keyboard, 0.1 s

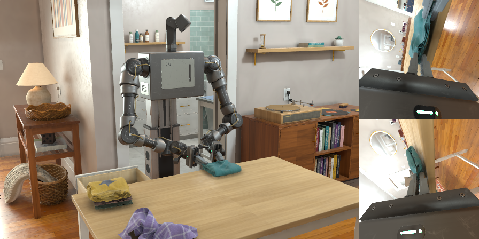R 122 622 1839, 66 20 -72, -10 98 19, 5. L 210 622 1886, 21 20 -96, -10 98 18, 9. Base. Camera 1445, 0 21 98, 100 1 0

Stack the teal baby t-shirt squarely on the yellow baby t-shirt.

R> r3 i1 x3 L> r4 i1 x1
